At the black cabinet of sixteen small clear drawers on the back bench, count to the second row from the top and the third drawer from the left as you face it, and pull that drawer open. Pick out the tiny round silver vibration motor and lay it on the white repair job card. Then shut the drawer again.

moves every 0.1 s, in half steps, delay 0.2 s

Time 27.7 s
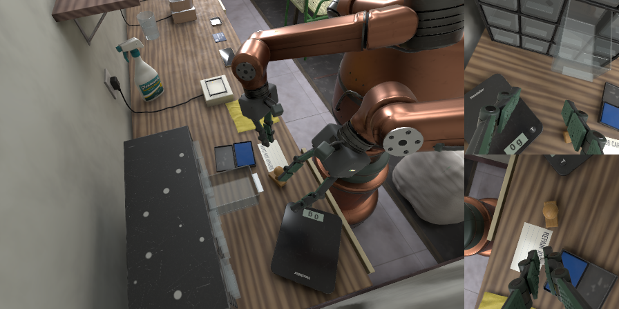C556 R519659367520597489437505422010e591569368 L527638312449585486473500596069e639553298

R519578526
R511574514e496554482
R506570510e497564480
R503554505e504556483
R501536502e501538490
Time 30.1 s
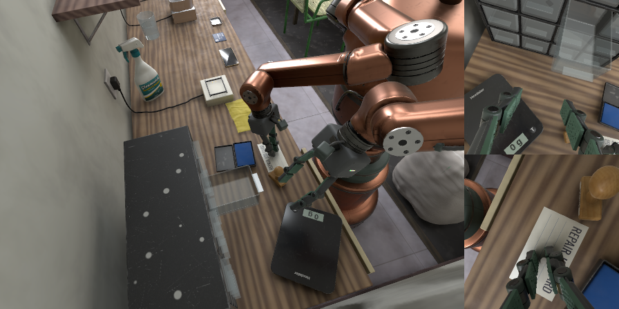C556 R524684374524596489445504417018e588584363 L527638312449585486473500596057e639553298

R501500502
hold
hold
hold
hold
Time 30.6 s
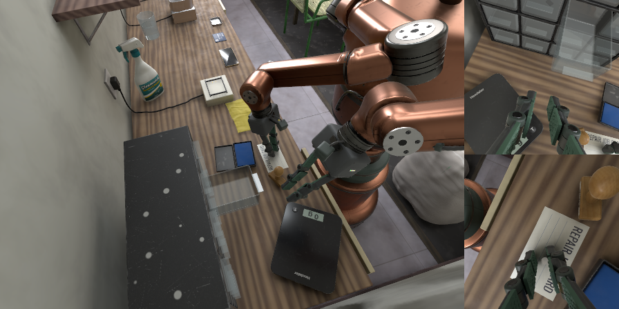C556 R524684374524596489445504417018e588584363 L527638312449585486473500596016e639553298

L498498501
R500494500 L492496510
R500486500 L483492522
R500470500 L469486541
R499454503 L458480550
R495430508 L443482545
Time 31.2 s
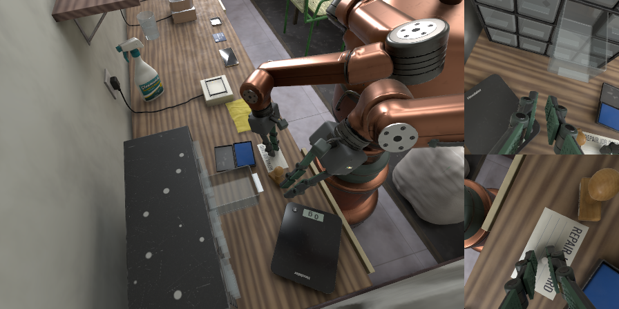C556 R524681374524597489445504417018e589583363 L523636316449585486473500596016e636553299

R491412512 L436488530
R483400522 L438498510
R478400530500500500500e487436520 L446502496e457518515
R474408535e479436523 L445502487e461520513
R476422534 L438500484
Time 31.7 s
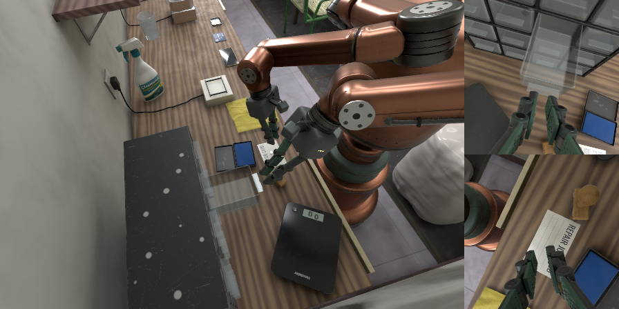C556 R521663378523597488445503417018e590573366 L511635321450585486473500596016e624555305

R481444526 L421498479
R486464516 L406500474
R495484508 L399500471
L405500472
L422498477
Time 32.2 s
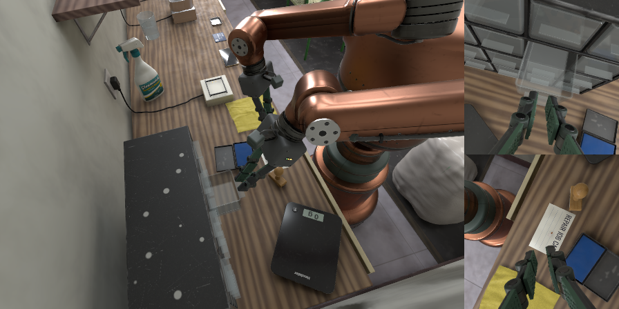C556 R517651383523597488445503417018e586565369 L491635315450586486473500596016e611565309

L445500483
L465500489
L477498493
L483498496
L486498497
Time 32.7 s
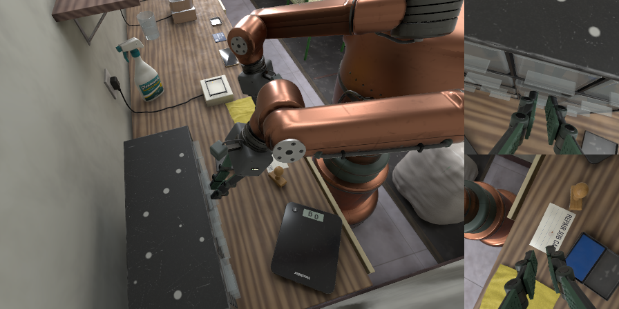C556 R517651383523597489445503417018e586565369 L480635312450585486473500596016e601573314

L492500498
hold
hold
R497500499500500500540 L499498498499500503540
R498500501500500500540 L508494502499500503540
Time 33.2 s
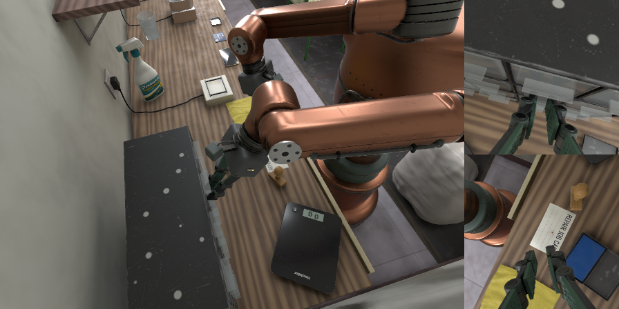C556 R518651383523597488445503417018e586565369 L479635312450585486473500596016e599574315

R500500500500500500540 L522486505501500502540
R502498499500500500540 L551472513500500500540
R502498499500500500540 L578460523500500500540e566428473
R501498502500500500540 L592452527500500500540
R501500502500500500540 L594454526500500500540
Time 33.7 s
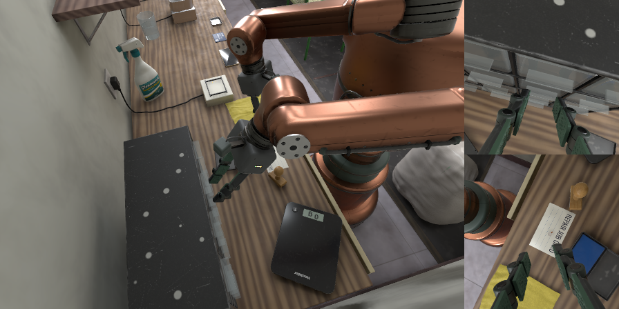C556 R517651383523597489445504417052e586565369 L489630315448584485473500596054e606567311

R501500502500500500540 L575466522501500497540
R500500500500500500540 L551478513501500497540
R500500500500500500540 L526488508501500497540
R500500500500500500540 L509494504501500497540
R500500500500500500540 L503498501502500499540
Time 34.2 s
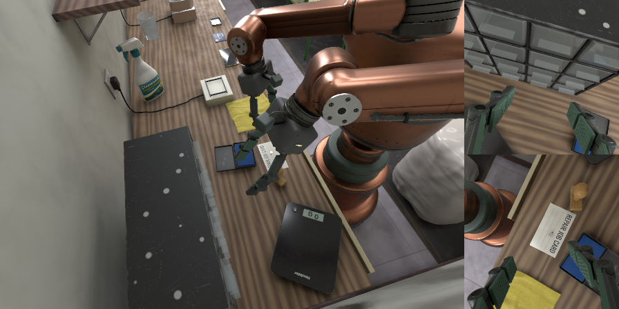C556 R517651383524596489445504417093e586565369 L501624318448584485473500596094e619556308

R500500500500500500537 L500500500502500499536
hold
hold
hold
R501498502 L501498502
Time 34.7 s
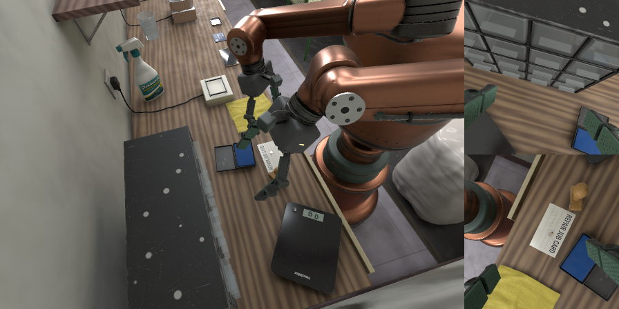C556 R517651383524596489445504417137e586565369 L502624318449585486473500596138e619556308

hold
hold
hold
hold
hold
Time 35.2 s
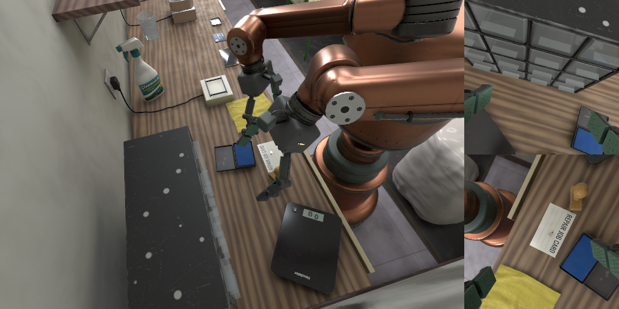C556 R517651383524596489445504417138e586565369 L502624318449585486473500596138e619556308

hold
hold
hold
hold
hold
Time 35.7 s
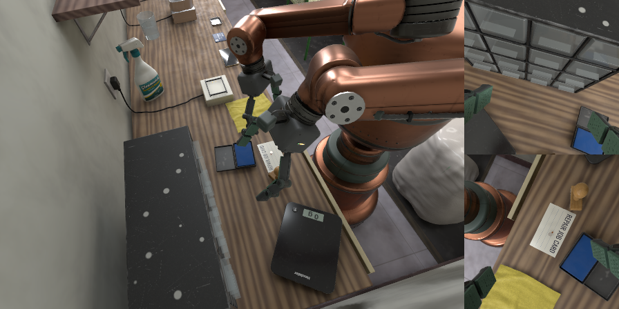C556 R517651383524596489445504417138e586565369 L502624318449585486473500596138e619556308

done
